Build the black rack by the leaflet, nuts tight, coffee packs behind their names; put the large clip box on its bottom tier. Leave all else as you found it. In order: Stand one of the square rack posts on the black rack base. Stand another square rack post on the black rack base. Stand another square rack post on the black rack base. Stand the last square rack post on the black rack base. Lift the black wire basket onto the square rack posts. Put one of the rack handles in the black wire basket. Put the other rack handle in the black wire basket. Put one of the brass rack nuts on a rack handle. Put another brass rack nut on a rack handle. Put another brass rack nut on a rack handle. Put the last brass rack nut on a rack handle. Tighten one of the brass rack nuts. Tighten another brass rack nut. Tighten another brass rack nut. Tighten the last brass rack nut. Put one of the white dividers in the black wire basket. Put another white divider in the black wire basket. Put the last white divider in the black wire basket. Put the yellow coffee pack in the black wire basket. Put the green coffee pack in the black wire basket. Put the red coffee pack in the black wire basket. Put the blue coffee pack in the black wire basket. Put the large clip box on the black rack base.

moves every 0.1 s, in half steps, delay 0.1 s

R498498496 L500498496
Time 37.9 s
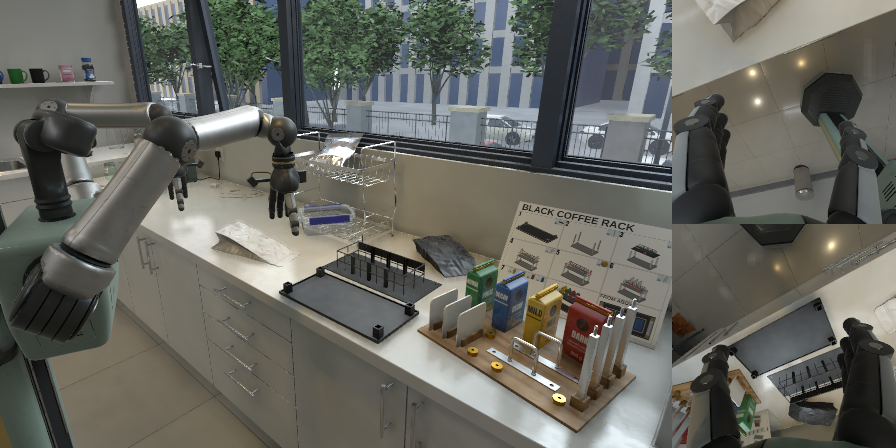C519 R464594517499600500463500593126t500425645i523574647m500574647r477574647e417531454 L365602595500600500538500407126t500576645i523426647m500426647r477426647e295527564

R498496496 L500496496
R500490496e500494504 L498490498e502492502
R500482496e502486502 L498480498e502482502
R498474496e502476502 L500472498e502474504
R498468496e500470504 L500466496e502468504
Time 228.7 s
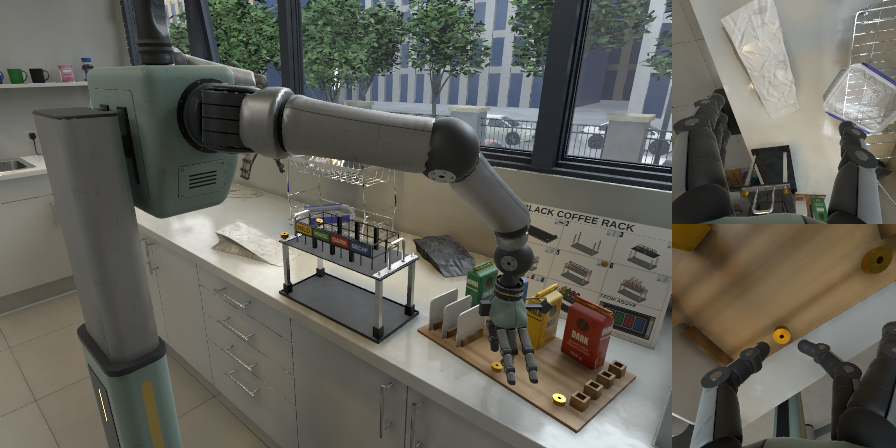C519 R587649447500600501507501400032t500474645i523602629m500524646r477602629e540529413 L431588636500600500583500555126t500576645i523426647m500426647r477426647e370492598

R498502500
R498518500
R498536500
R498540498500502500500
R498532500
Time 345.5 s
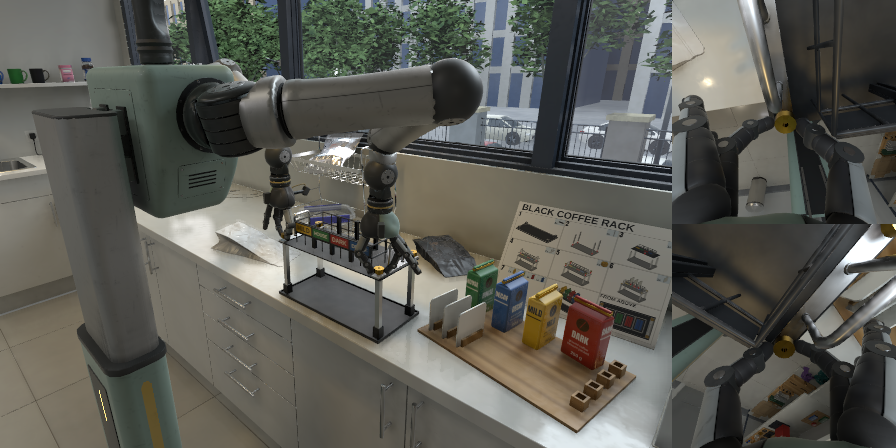C519 R523613482500600500600500506023t500479645i523592637m500520646r477592638e541508419 L459614543502600498561497421023t500522645i523407637m500482646r477412640e414503590

Rt500512496i500494505m500481493r500494505 Lt500487495i500504503m500516493r500504503
R496498500500508500500t500512496m500482493r500494505 L498498500500508500500t500487496i500506505m500516494r500507505
R496498500500546500500i500493505m500483493r500494505 L498498500498550500500i500507505r500507504
R498498500500586500500t500510496i500496503m500485494r500496503 L498498500498594500500i500507505r500507504
R498498500500606498500t500509497i500497502m500486495r500496502e500504502 L496498500500614500500t500489496m500517494r500507504e509478491
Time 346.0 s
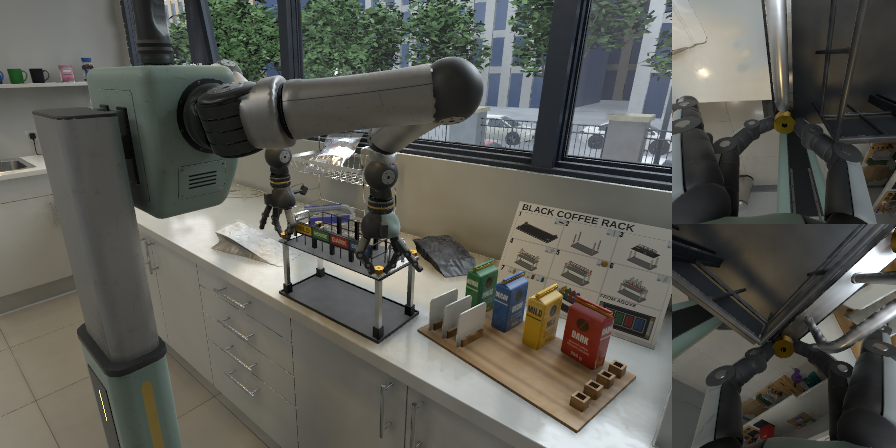C519 R523613483499600500600501501018t500481644i523592638m500517646r477593637e541508419 L459614543501600498556498417018t500519644i523406637m500483645r477410639e414503590

R498498500500602498500t500506498i500498501m500490497r500498501 L498498500500608500500t500492497i500503502m500513495
R498498500500562500500t500502499i500499500m500497499r500501499 L498498498498568500500t500497499i500499499m500505498r500499500
R498498500500514500500t500499500i500501499m500500499 L498498498498516500500t500501500i500497498m500500499r500496498
R498498500500458500500m500501500r500502499 L496498500500454500500m500499500
R498498500500414500500i500502499e500490504 L496498500502406498500t500501500e491514509
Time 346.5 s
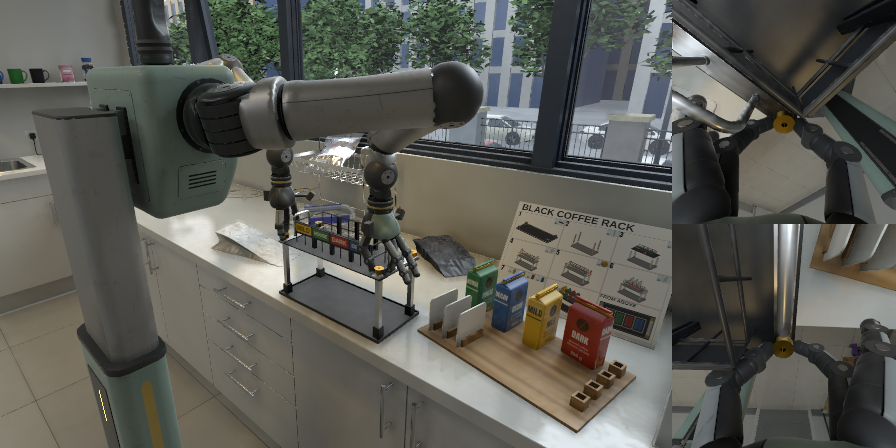C519 R523613482500600500580500440021t500480644i523588640m500518646r477590639e541510419 L459614543500600497489497401020t500519645i523410639m500482646r477413641e416499589

R496498500500396500500t500499500m500501500r500501500 L498498500502386498500t500501500m500499500r500499499
R496498500500402500500t500501500i500512490m500498500r500511491 L498500500500394500500t500499500i500489491m500501500r500486489
R498498498500440500500t500506498i500509493m500490497r500509493 L498500500500434500500t500493498i500493494m500508498r500489492
R498498498500478500500t500511497i500502499m500482494r500504497 L496500500t500488496i500499499m500515495r500497498
R496498498500496500500t500513496i500493505m500481493r500496503 Lt500487495i500506505m500517493r500507505
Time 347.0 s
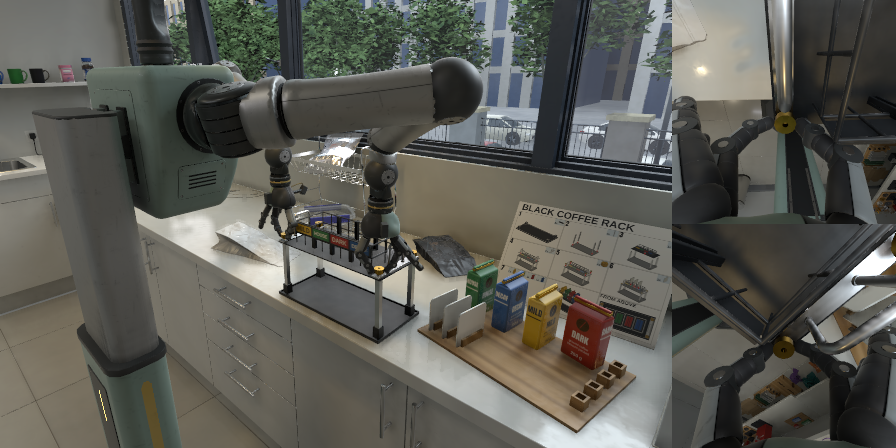C519 R523613483500600500599500513022t500479645i523597634m500518646r477598634e541508419 L459614543502600498567498426021t500521645i523402633m500482646r477403634e414504591

R496498500500508500500i500494505m500482493r500493506 L496498500500508500500t500487496m500516494r500506505
R496498500500546500500i500494504m500483493r500493505 L496498500500548500500i500507505r500507504
R496498500500586500500t500510496i500498501m500485494r500495504e500502502 L498498500500594500500i500505503r500507504e507480493
R498498498500604498500t500509497m500486495r500496503 L498498500500614500500i500503502r500507504
R498498500500600498500t500506498i500498501m500490497 L498498498498610500500t500491497i500502501m500512496
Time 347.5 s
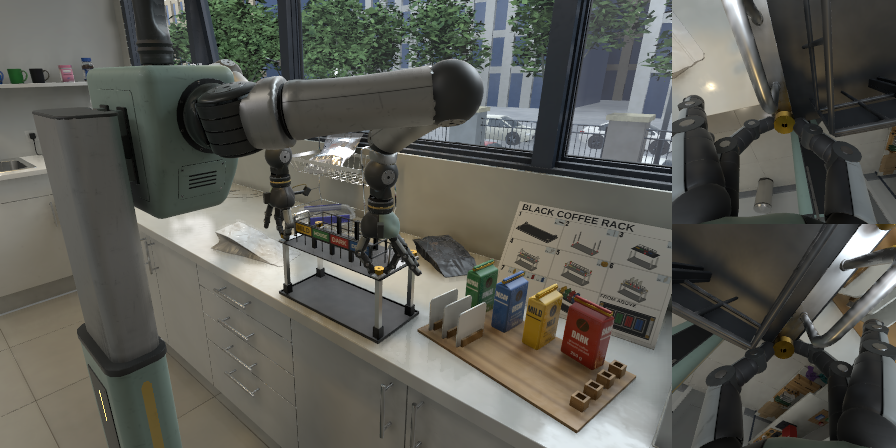C519 R523613483499600500598501482019t500481644i523590639m500517646r477590639e541509419 L459614543501600498538498408018t500519645i523410639m500483645r477412640e415502590

R496498500500564500500t500502499i500500501m500497499r500501499 L496498498498568500500t500497499i500499500m500505499r500499499
R496498500500516500500t500499500i500501500m500500499 L496498500500516500500t500501500i500499499m500501500r500496498
R498498500500458500500m500500499r500502499e500492504 L496498500500454500500t500501500m500500499e498504502
R498498500500412500500t500499500m500501500 L496500498500406498500t500501500m500499500
R496498500500394500500t500499500 L498500498500386498500t500501500
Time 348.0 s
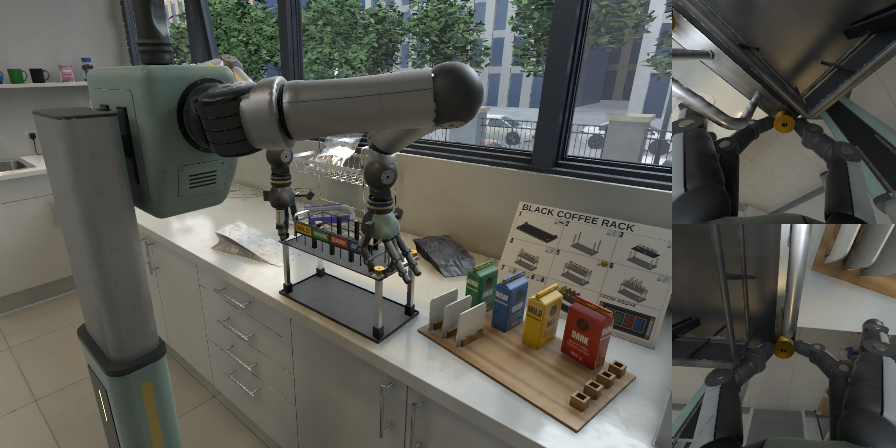C519 R523613483500600500587500450022t500479645i523590639m500518646r477588641e541509419 L459614543500600498503498400021t500520645i523410639m500482646r477411639e415500589

R496498500500402500500t500498500m500503500 L498500500502394500500t500502500m500499500
R498498500500438500500t500497500m500502500e500492504 L498498500502432500500t500502499
R498498498500480500500t500498500 L498498500500476500500t500502499
Rt500499500i500504497m500501500r500503498 L498498500
Ri500506496m500501500r500507494 Lt500501500i500494496m500499500r500494496
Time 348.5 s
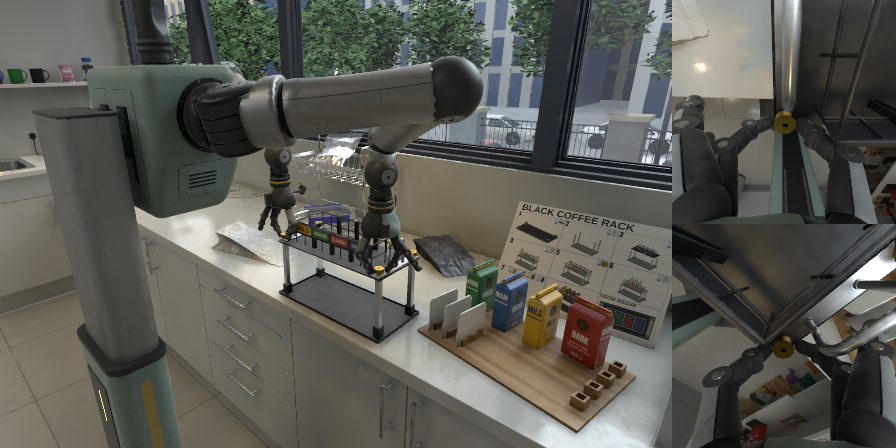C519 R523613483500600500599500515026t500477645i523590639m500521646r477591639e541508420 L459614543502600499569498427024t500522645i523410639m500480646r477410639e414504591

Ri500509493r500508494 Li500491494m500498500r500491493
Ri500509493m500501500r500505496 Lt500501501i500491493r500490492
Rt500499500i500507494 Li500494495r500492494
Ri500504496r500504496 Li500496496m500499501
Ri500503498r500504496 Li500496496r500497497
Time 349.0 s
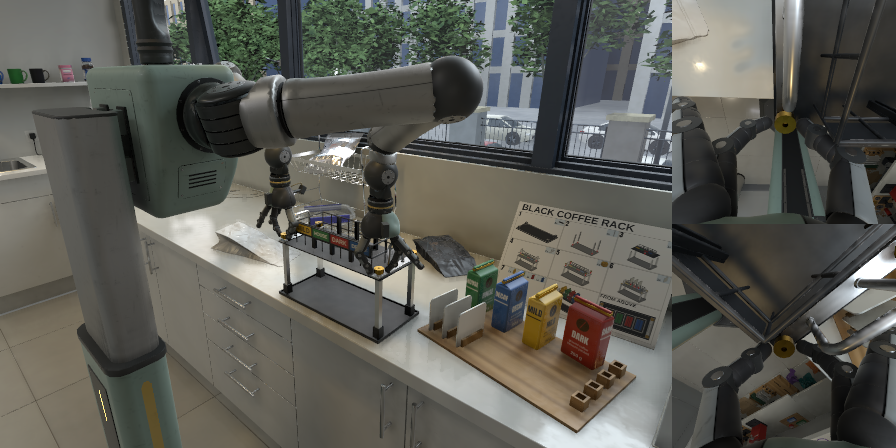C519 R523613482500600500599500515028t500476645i523600632m500522646r477598634e541508420 L459614543502600499569498428028t500524645i523402633m500479646r477401632e414504591

hold
Lr500499499
hold
Rt500503500m500497500r500505495 Lt500496500i500495496m500504500
Rt500505500m500496500 Lt500498499m500504499
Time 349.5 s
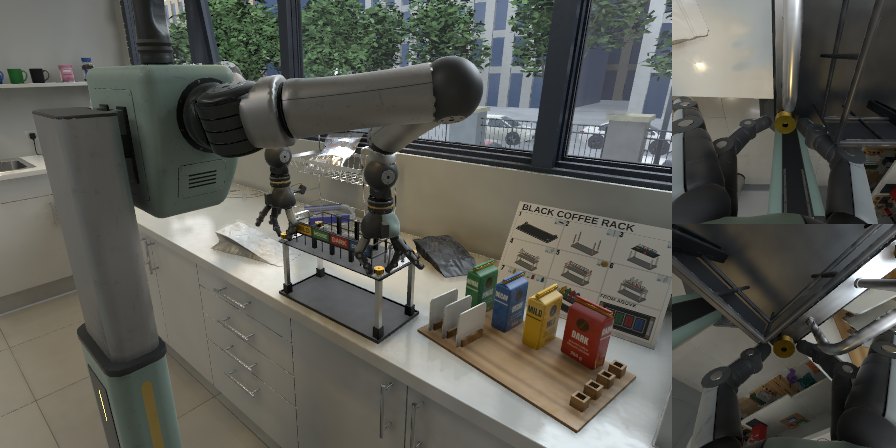C519 R523613482500600500599500515029t500476645i523602630m500522646r477597634e541508420 L459614543502600499569498428029t500524645i523402633m500478647r477397629e414504591

Lt500493498i500497497m500510497r500503503
Rt500503499i500501499m500496499r500505496 Lt500498500i500497497m500502500r500499500
Rt500506498i500499501m500489497r500502498 Lt500497500i500498498m500504499r500501501
Rt500510496i500495504m500483493r500498501 Lt500493498i500500499m500511496r500502502
Rt500511496i500493506m500482493r500494504 Lt500488496i500503502m500518493r500506505
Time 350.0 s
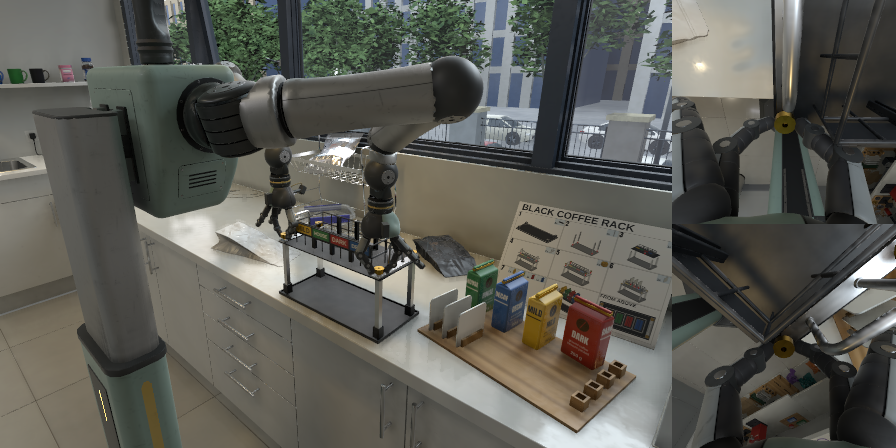C519 R523613482500600500599500515020t500480644i523600631m500518646r477598633e541508420 L459614543502600499569498428020t500521645i523401632m500483646r477399630e414504591

Rt500512496i500493506m500482493r500494504 Li500506504r500508506
R496498498500524500500i500494505r500497502 L496500500500528500500i500505504r500508506
R496498498500568500500i500494504r500499500 L496500500500574500500i500503502m500515494r500506505e505482493
R496498498500598500500 L498498498500606500500t500490497m500514495r500507504
R496498500500606500500e502504500 L498498498498616500500t500491497i500501500m500513495r500507504
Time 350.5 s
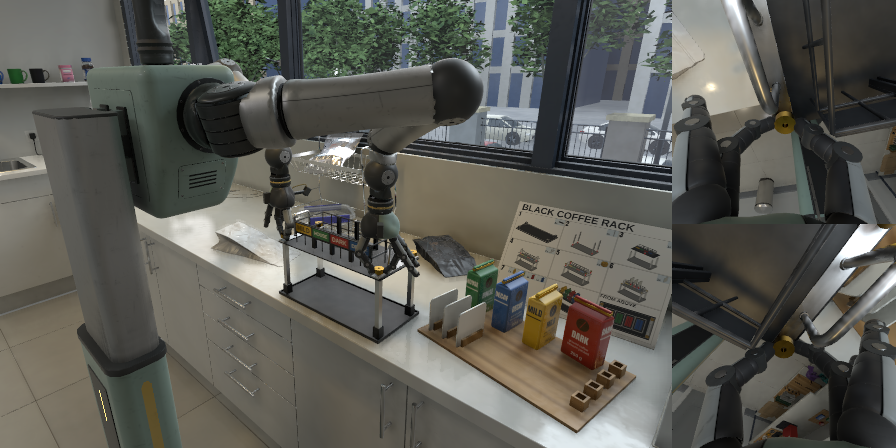C519 R523613482500600500598500481018t500481644i523590639m500517646r477586642e541508419 L459614543501600498538498408018t500520644i523410640m500484646r477408638e414502590

R498498500500582498500t500506498m500491497r500503498 L498500500498590500500t500496499m500507498r500502501
R498498500500540498500t500501500i500502499m500500501r500502499 L496500500500544500500t500501500m500501500r500495497
R496498500500486500500t500499500m500501500 L496498500500484500500i500499500m500500499
R498498500500434500500 L496500498500426500500t500501500m500500499
R498498500500402500500t500499500m500500499e500492504 L498500498500394498500t500501500m500500499
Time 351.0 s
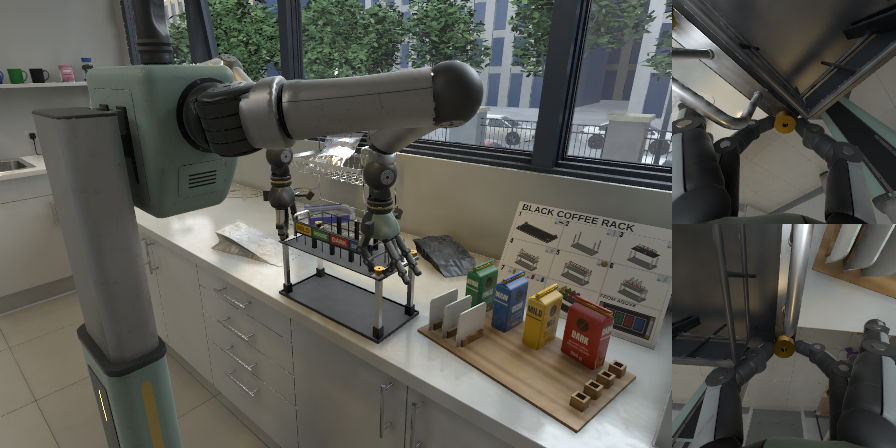C519 R523613482500600500587500450021t500480644i523592638m500519647r477586642e541509419 L459614543500600498503498400021t500521645i523410639m500482646r477408638e415500589

R498498500500392500500t500499500m500501500r500502499 L498500500502384498500t500501500m500499500
R496498498500416500500t500504499i500510491m500494498r500515488 L498498500502410500500t500496499i500488491m500505499r500491493e498512504
R496498498500462500500t500509498i500508494m500486496r500512491 L496498500500458500500t500490497i500491493m500512496r500496497
Rt500513496i500503498m500480493r500507495 Lt500486495i500496497m500518493r500501501
Rt500511496i500497502r500499500 Li500503502m500516494r500505504
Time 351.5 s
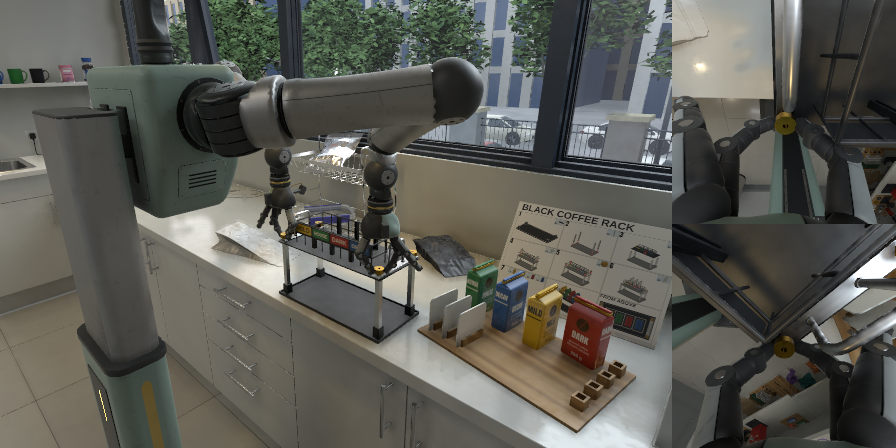C519 R523613482500600501599500515019t500481644i523597635m500518646r477594636e541508419 L459614543502600499569498427019t500521645i523403634m500484645r477403634e414504591

R496498500500524500500t500511496i500494504m500481493r500497502 L498498500500526500500i500506504m500517494r500506505
R498498500500568500500i500494504m500482493r500496503e500498504 L498498500500574500500t500488496i500505503
R498498500500598500500i500493504m500483494 L496498498500608500500i500502501r500504502
R498498500500606498500t500510496i500493504m500484494 L496498498498616500500i500499499r500502502e509476489
R498498498500584498500t500505498i500498501m500492497r500501500 L498498500498590500500t500494498i500498499m500508497r500500501
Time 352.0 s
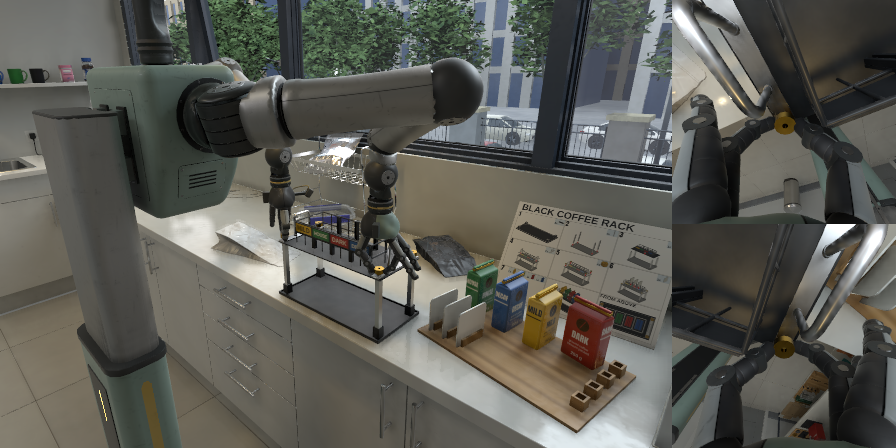C519 R523613482500600501596500472018t500481644i523590639m500517646r477589640e541508419 L459614543501600498527498404018t500520644i523414642m500484646r477410639e415502590

R496498500500538500500t500501500i500504498m500499500 L498498500500542500500t500501500m500501500r500498499
R496498500500484500500t500499500m500501500 L496498498500484500500m500499500
R498498498500432500500r500499501 L496498498500426500500t500501500
R498498498500404500500t500499500m500501500r500498502 L496500500500394500500t500501500
R496498500500394500500t500499500r500498501e500490504 L498500500502384498500t500501500m500500499
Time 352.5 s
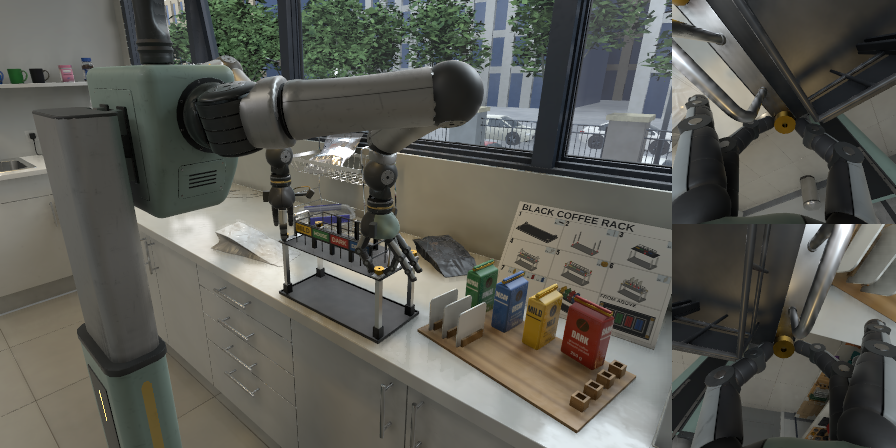C519 R523613482500600500591500459022t500480645i523591638m500519646r477589640e541509419 L459614543500600498513498401022t500521645i523412641m500482646r477410639e415500589

R496498500500418500500t500502500i500511491m500497500r500513489 L498500500502410498500t500496499i500486489m500506499r500488491
R498498500500460500500t500507498i500508494m500489497r500512491 L496500498500458500500t500491497i500489492m500512496r500491493
Rt500511496i500503498m500482493r500504497 Lt500487495i500494496m500518493r500496497
Rt500512495i500495504m500481492r500493505 L498498500i500503502r500503502
R496498498500526500500t500511496i500493505m500482493r500494505 L498498500500526500500t500488496i500506504m500517493r500506504
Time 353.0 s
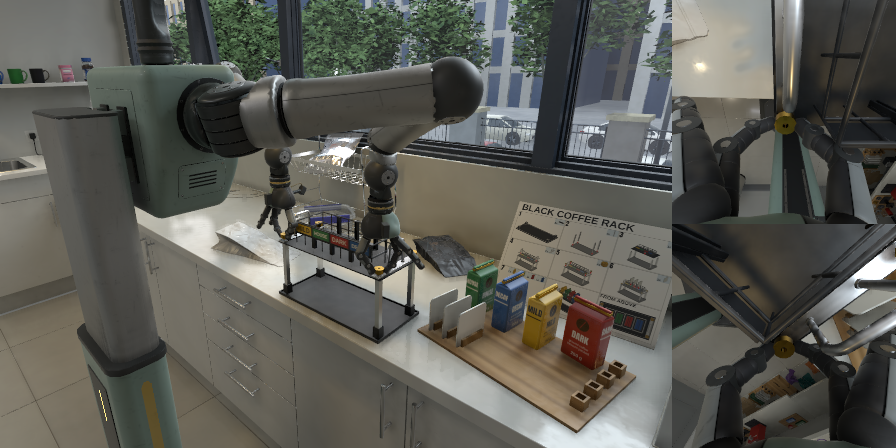C519 R523613482500600501599500515019t500481644i523598633m500517646r477596634e541508419 L459614543502600499568498427018t500520644i523403635m500484645r477403634e414504591

R496496498500568500500i500494505r500493504 L498498500500572500500i500506504r500505504e504482496
R496496500500598500500t500511496i500495503r500493504 L498498500500606500500i500507504r500502502
R498498500500608500500i500494504m500482493r500495503e501502506 L498498498498616500500i500507504
R498498500500584500500t500506498i500498501m500491497r500501500 L498498498498592500500t500494498i500502501m500509497
R496496500500540498500t500501500i500503498m500501500r500504498 L496498500500544500500t500501500i500496498m500501500
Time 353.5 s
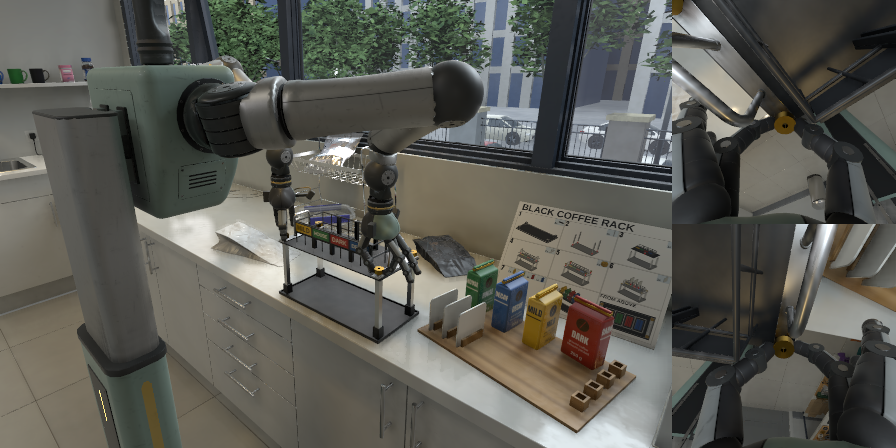C519 R523613482500600500584501446018t500481644i523589640m500517646r477587641e541509419 L459614543500600498497498400018t500520644i523414641m500484645r477411640e415500589

R498496500500484498500t500499500r500504498 L496498498500484500500m500499500r500501501
R498498500500432500500i500503498m500501500 L496498498500426498500t500501500
R498498500500402500500t500499500 L496498498500394498500t500501500e493516507
R496498498500392500500t500499500m500501500 L496498500500384500500t500501500m500500499r500499500
R496498498500416500500t500504499i500510492m500494498r500510491 L498498500500408500500t500497499i500490492m500505499r500487489
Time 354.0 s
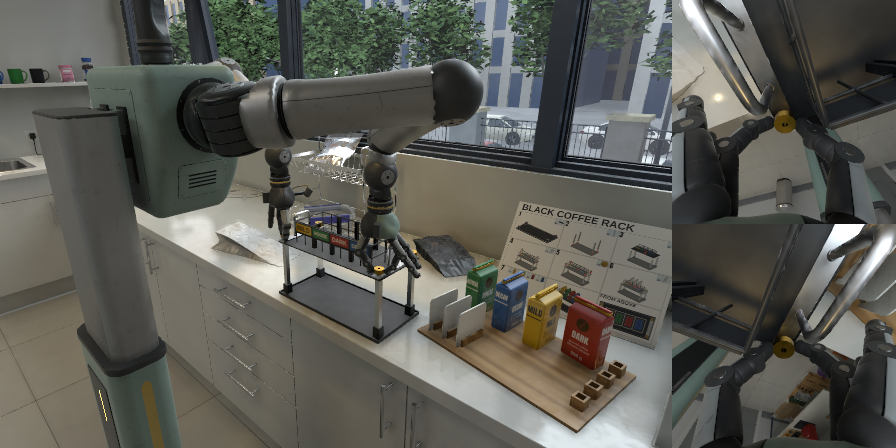C519 R523613483500600500597500477022t500479645i523592638m500519646r477591638e541509419 L459614543501600498533498406022t500522644i523409638m500482646r477411640e414502590

R498498500500462500500t500509497i500505496m500486495r500508494 L498500500500458500500t500491497i500494495m500512496r500490492
Rt500513496i500498501m500480493r500503498 Lt500487496i500498499m500518494r500495496
Rr500497502 Li500506504m500516494r500501501
R496498500500526500500i500493505r500494504e500496504 L498498500500526500500m500516494r500503502
R496498500500568500500i500493504r500494504 L498498500500574500500i500507505r500502502
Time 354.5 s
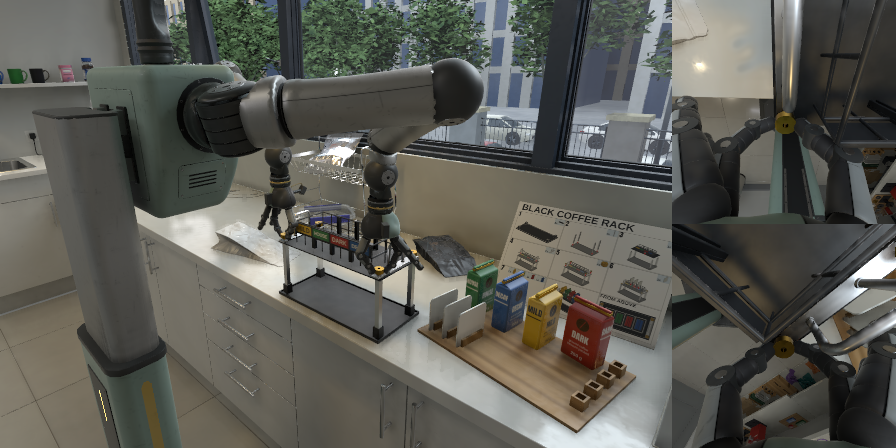C519 R523613482500600501599500513018t500481644i523593637m500517646r477594636e541508419 L459614543501600498567498425018t500520644i523406636m500484645r477408638e414504591

R496498500500598500500i500493504r500493504 L496498500500606500500i500507504r500502501
R498498498500606500500t500510497i500493504m500484494r500493504e500506502 L496498500500614500500i500507504r500503502e511476489
R498498500500584500500t500505498i500499501m500492497r500498501 L498498498500590498500t500494498i500502501m500508497r500501501
R498498500500538500500t500501500i500504498m500501500r500504498 L498498498498542500500t500500499i500495497m500501500r500497498
R496498500500484498500t500500499 L498498498498484500500t500501500m500499500
